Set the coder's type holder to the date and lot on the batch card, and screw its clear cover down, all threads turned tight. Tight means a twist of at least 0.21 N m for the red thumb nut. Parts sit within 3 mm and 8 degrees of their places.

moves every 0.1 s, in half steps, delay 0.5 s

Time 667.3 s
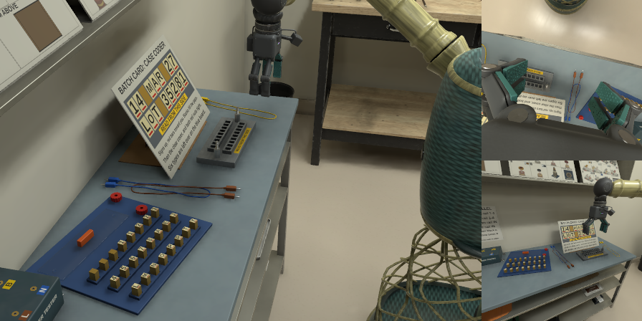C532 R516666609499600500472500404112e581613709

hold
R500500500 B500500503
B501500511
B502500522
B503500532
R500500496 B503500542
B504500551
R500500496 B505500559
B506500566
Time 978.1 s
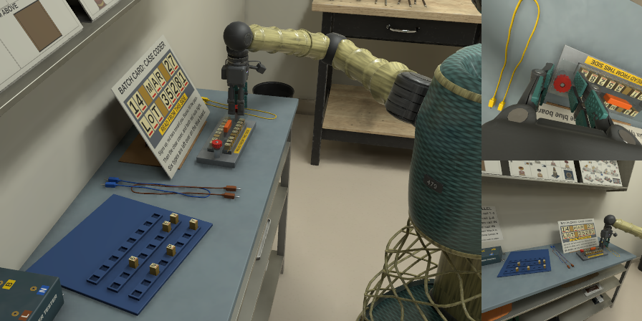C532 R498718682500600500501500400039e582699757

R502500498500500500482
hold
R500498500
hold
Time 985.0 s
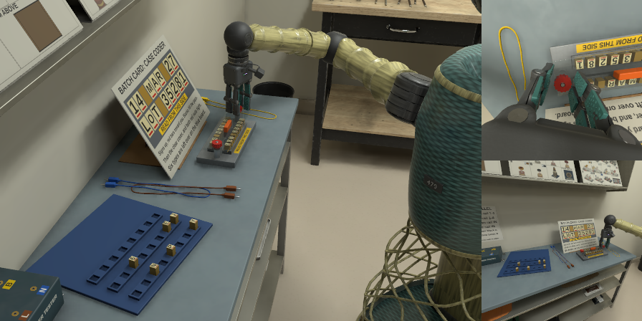C532 R498718681500600500452500412039e583698757

hold
hold
R502500500
hold
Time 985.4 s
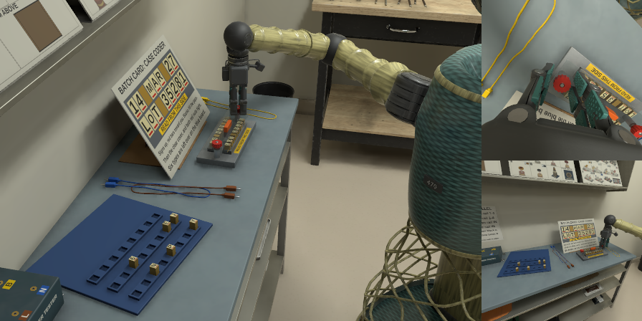C532 R498718681500600500521500402039e582700757

R500498500500500500482
hold
hold
hold
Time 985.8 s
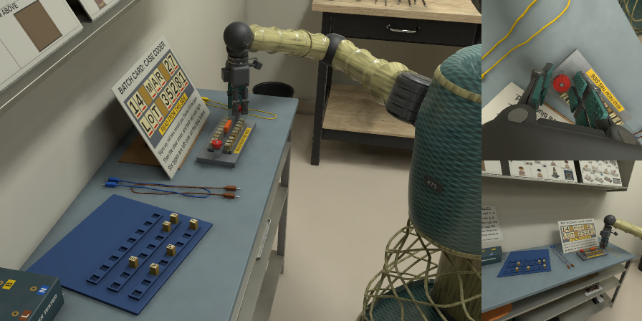C532 R498718681500600500526500404039e582699757

R502500500500504500500
R502500500500534500494e504490502
R502500500500572500500
R502500500500594500500
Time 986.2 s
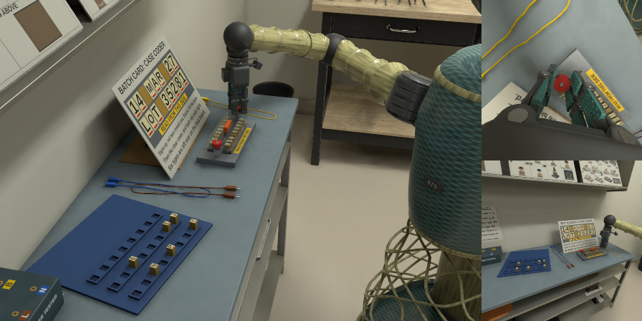C532 R498718681500600500526500404026e582699757

R502500500500598500500
R502500502500600500500
R502500502500600500500
R502500502502600500500
R502500502502600500500e500492500
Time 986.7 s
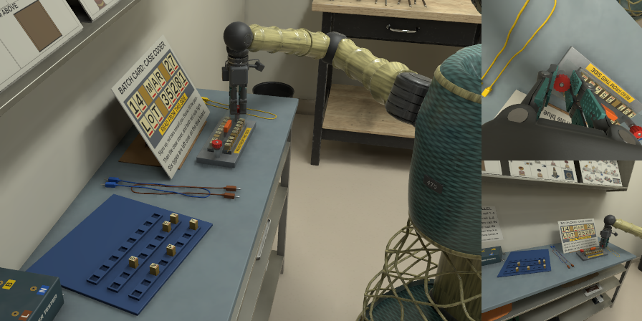C532 R498718681500600500491500400025e582698757

R502500502502600500500
R504500502502600500500
R504500502500598500500
R504500502500598500500
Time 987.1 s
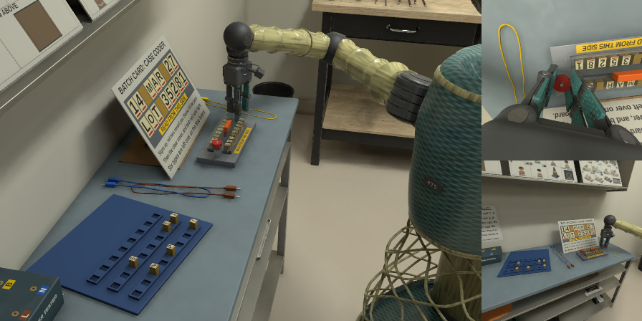C532 R498718681500600500425500434025e582699757

R504500502502600500500e504490502
R504500502502600498500
R504500502502598498500
R504500500502600500500
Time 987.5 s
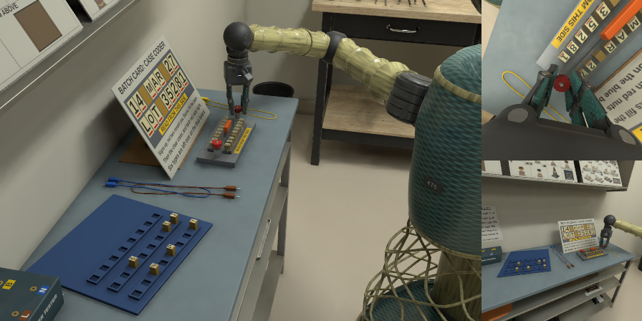C532 R498718681500600500400500503025e582698757

R504500500500600500500
R504500500500600500500
R506500500502600498500
R504500500502598498500e502490502
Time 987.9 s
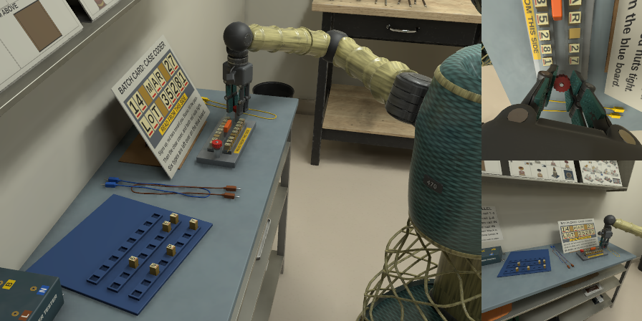C532 R498718681500600500429500571025e583697758

R504500500500598500500
R504500500500600500500
R504500500502598500500
R504500500502598498500
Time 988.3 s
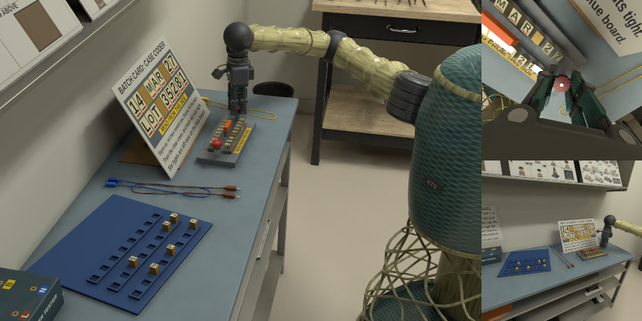C532 R498718681499600500497500600025e583697758

R504500498500600498500
R504500498500600500500
R504500500500580500514e502490500
R504500498500542500500
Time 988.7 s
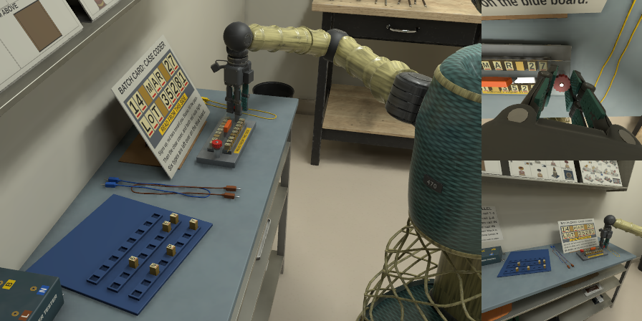C532 R498718681499600500566501576025e583696758

R502498498
hold
R500498498500482500500
R502500498500444500500
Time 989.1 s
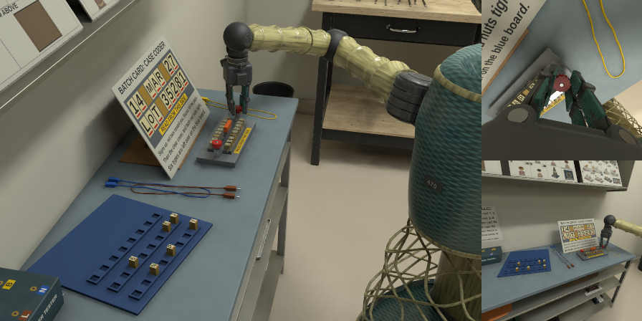C532 R498718681500600500599500512026e583695758

R502500498500416500500
R500500500500408498500
R500500500500408498500
R502498498500408500500
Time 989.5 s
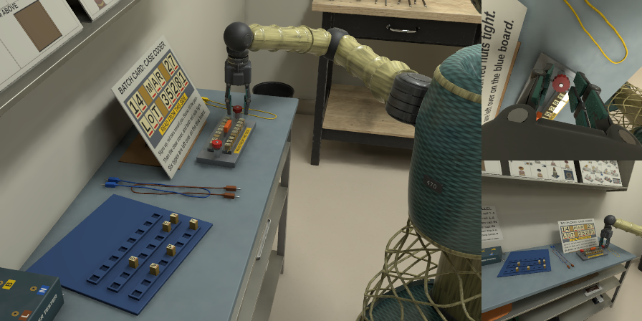C532 R498718681500600500600500503039e583695758

R502498498500408502500e502496500
R502498498500408500500
R502498498500406500500
R502498498500406500500
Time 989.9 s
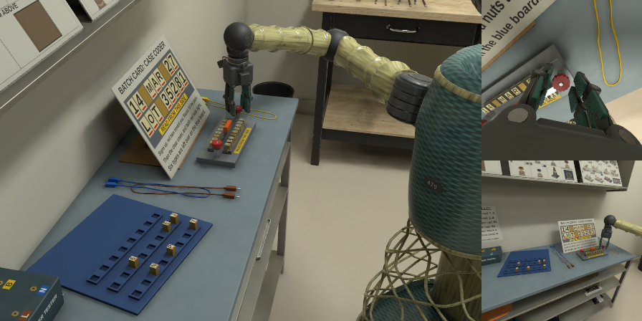C532 R498718681501600500580500561039e583696758

R502498500500408500500
R500500500500410500500
R500500500500426500500
R500498498500462500500
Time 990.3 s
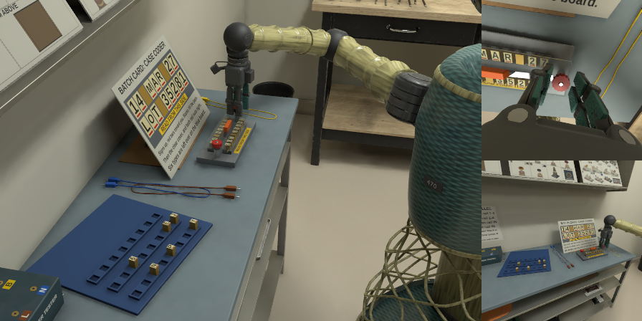C532 R498718681500600500521500598039e583696758

hold
hold
R502498498500502500461
hold
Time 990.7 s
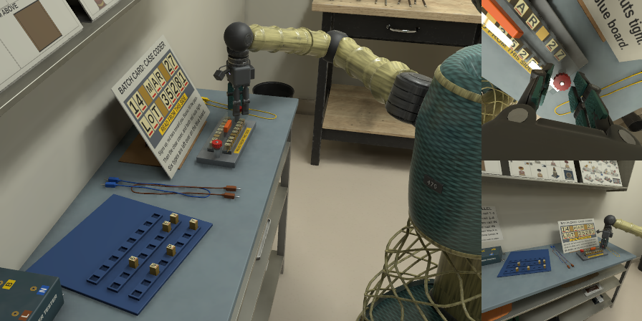C532 R498718681500600500454500589039e583697758

hold
hold
R502500498500504500500
R502500498500534500500
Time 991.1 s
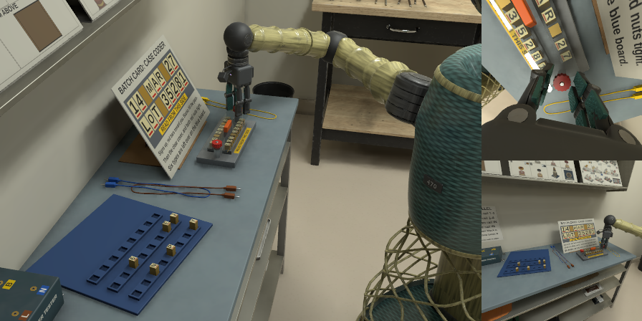C532 R498718681500600500445500583039e583697757

R502500498500570500500e504492502
R502500498500588500500
R500500498500590500500
R500500500500582500500
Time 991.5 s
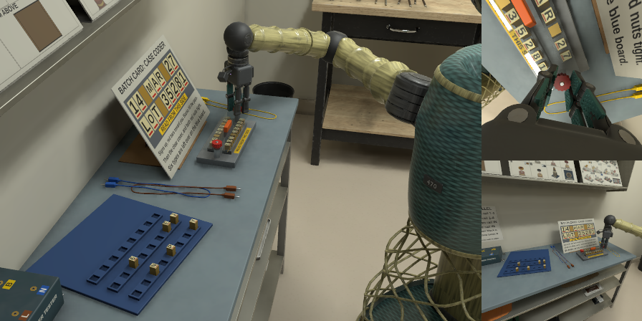C532 R498718681500600500446500584025e583697757

R500500500500572500500
R500500500500570500500
R500500500502568500500
R500500500502568500500e502490502
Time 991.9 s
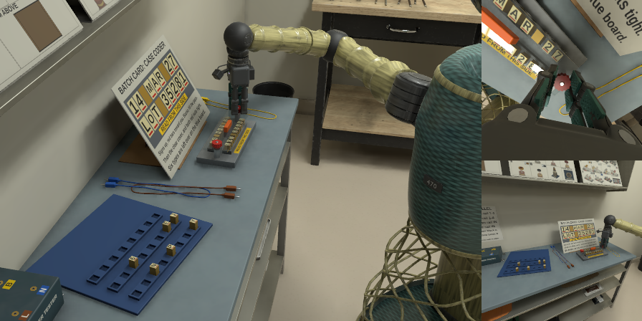C532 R498718681500600500495500600025e583696758

R500500500502568500500
R500500502502570500500
R500500502500568500500
R502500498500484500500
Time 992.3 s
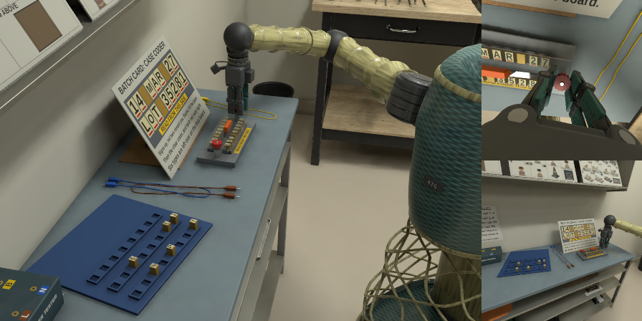C532 R498718681500600500550500587025e583696758

R502500498
hold
hold
R502498498500498500500
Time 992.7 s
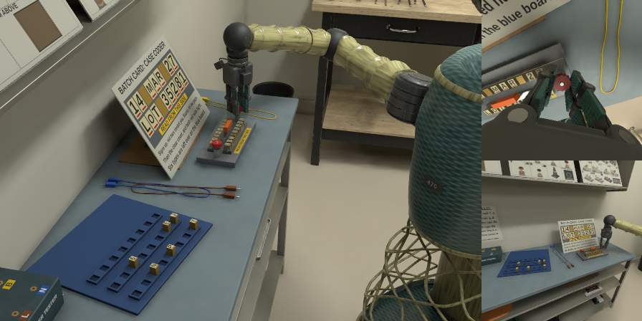C532 R498718681500600500586500551025e583695758

R502498498500502500500
R502498498500514500500
R502498498500528500500
R502498498500532500500
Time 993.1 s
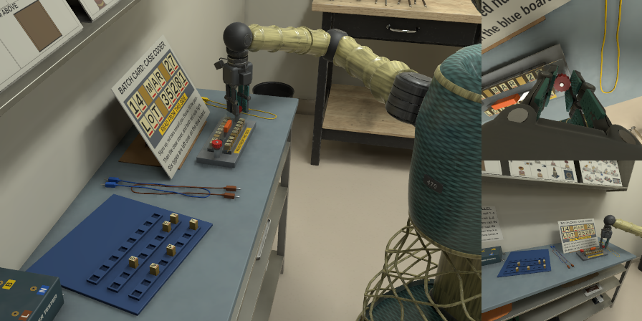C532 R498718681500600500579500561025e583696758

R502498498500530500500
R502498498500526500500
R502498498502520500500
hold
R502498498500506500500
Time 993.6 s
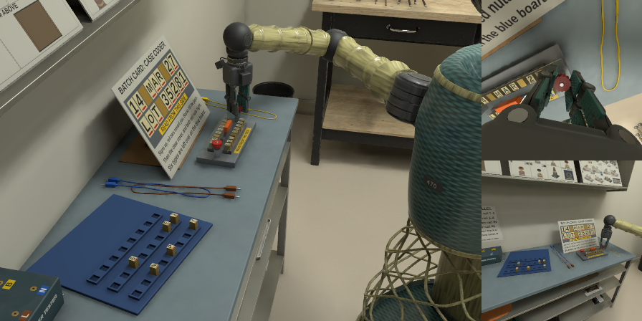C532 R498718681500600500586500551025e583696758

hold
hold
hold
R502498498500502500517
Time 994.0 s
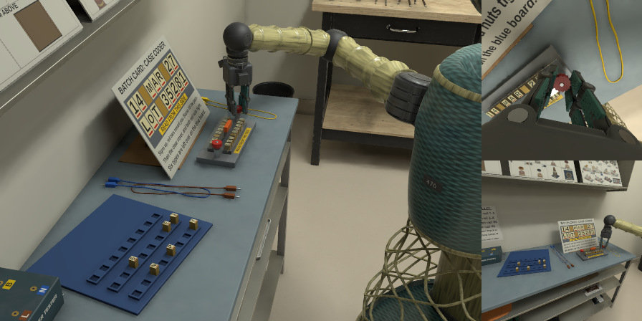C532 R498718681500600500593500538025e583696758

hold
hold
hold
hold
R500496500
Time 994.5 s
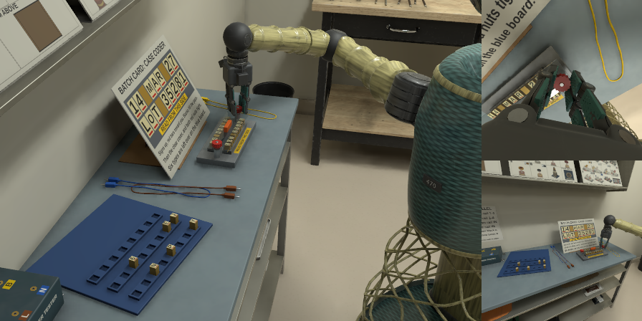C532 R498718681500600500593500537025e583696758

R500488500500502500540
R500470500500500500540
R500452500500500500540e486488496
R500436500500500500540
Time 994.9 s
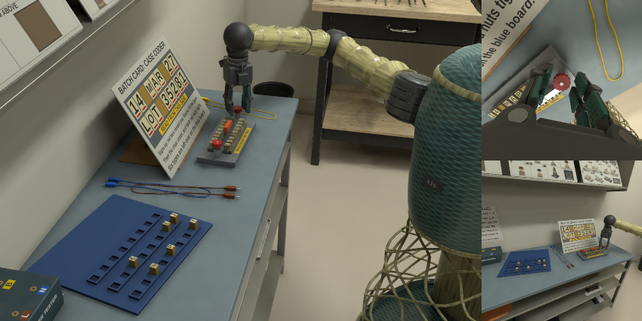C532 R498718681500600500593500536042e583696758

R502426498502500500535e474478492
R502428496e478468494
R502440494e484468496
R502456496e490478498
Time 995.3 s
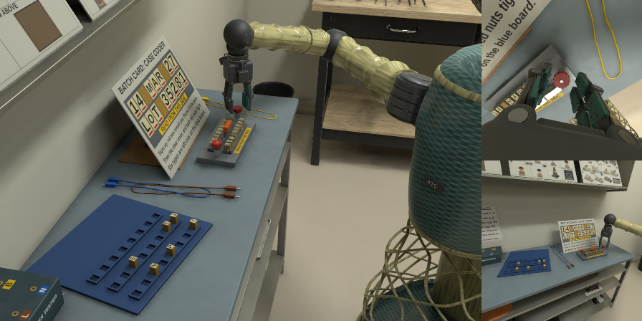C532 R498713681500600500593500536065e581695757

R502474496
R500488498
R500494500
hold
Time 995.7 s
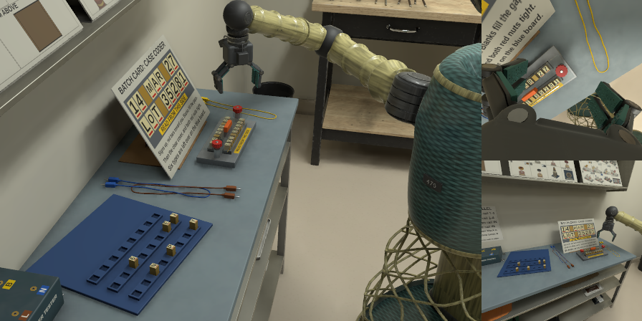C532 R498698682500600500593500536112e577689756

hold
hold
hold
hold
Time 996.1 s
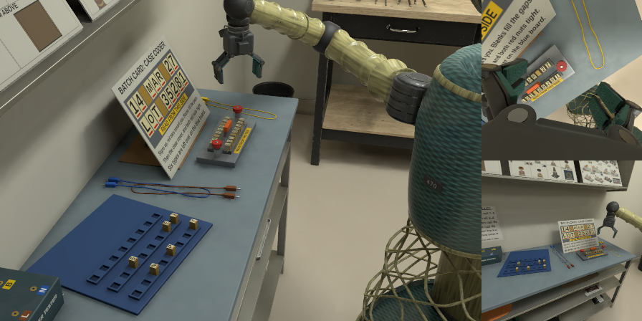C532 R498693681500600501593500536112e575688755

R502498496
hold
R502498496
hold
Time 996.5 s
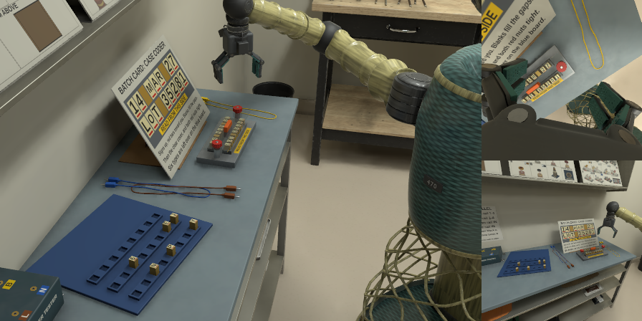C532 R498693681500600500593500536112e575688755

hold
hold
hold
hold
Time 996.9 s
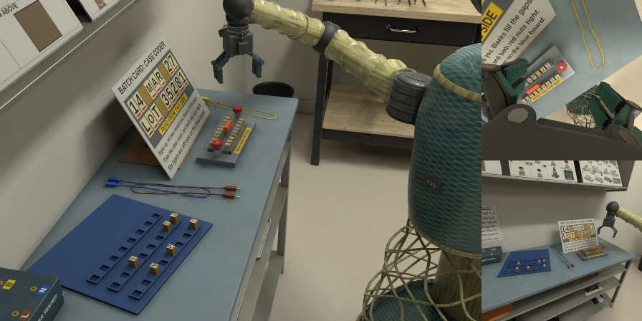C532 R498693681500600500593500536112e575688755

hold
hold
hold
hold
hold
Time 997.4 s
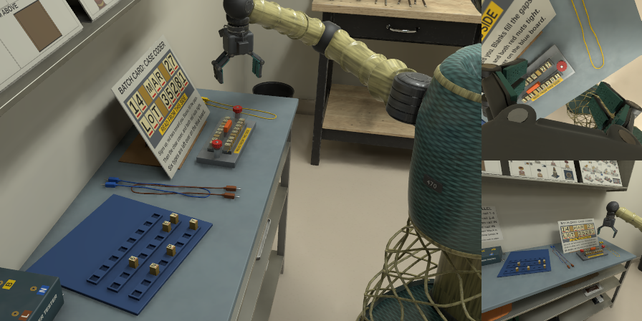C532 R498693681500600500593500536112e575688755

hold
hold
hold
hold
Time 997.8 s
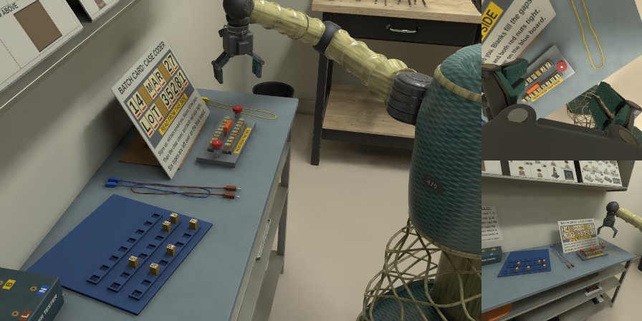C532 R498693681500600500593500536112e575688755

hold
hold
hold
hold
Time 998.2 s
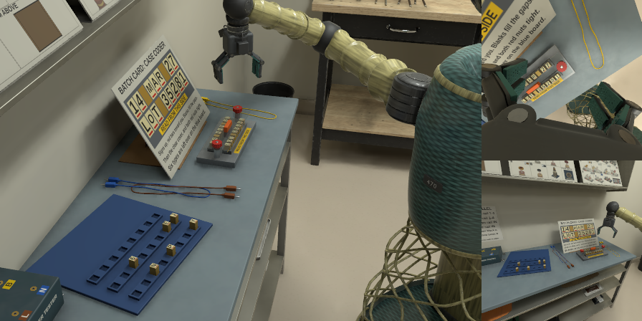C532 R498693681500600500593500536112e575688755

hold
hold
hold
hold
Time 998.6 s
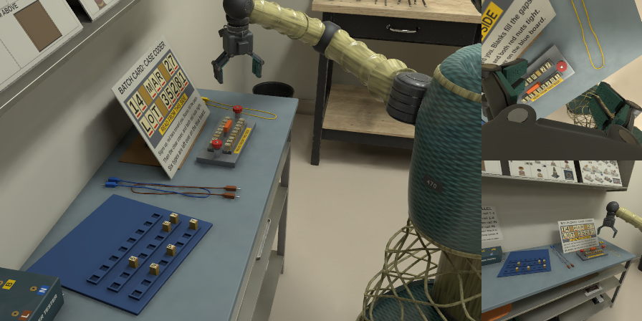C532 R498693681500600500593500536112e575688755

done
